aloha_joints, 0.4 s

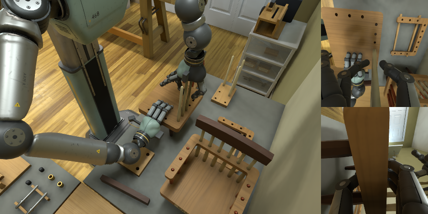R joints 51 54 -105 94 15 50 50, 428 -68 133, 1 100 1, -1 -1 100, 20, tips 0 -19 145, 23 18 146, 0 18 146, -23 18 146. L joints 116 1 -116 92 -63 24 -1, 505 -39 248, 1 0 -100, 100 -3 1, 22, tips 0 21 145, 23 -99 132, 0 -19 146, -23 -99 132. Torso joints 812. Base. Camera 694 -522 823, -33 52 -79, 84 54 0
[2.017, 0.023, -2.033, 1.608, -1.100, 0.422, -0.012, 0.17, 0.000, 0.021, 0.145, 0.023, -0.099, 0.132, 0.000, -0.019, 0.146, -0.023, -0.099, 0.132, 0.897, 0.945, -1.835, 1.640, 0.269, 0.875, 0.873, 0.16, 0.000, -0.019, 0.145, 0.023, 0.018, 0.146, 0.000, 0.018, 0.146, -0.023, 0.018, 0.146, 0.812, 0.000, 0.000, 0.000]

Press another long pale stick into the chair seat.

[1.986, 0.014, -2.051, 1.590, -1.087, 0.405, -0.021, 0.18, 0.000, 0.022, 0.145, 0.023, -0.102, 0.130, 0.000, -0.019, 0.146, -0.023, -0.102, 0.130, 0.894, 0.940, -1.837, 1.627, 0.262, 0.875, 0.878, 0.04, 0.000, 0.007, 0.132, 0.023, -0.002, 0.137, 0.000, -0.002, 0.137, -0.023, -0.002, 0.138, 0.810, 0.000, 0.000, 0.000]
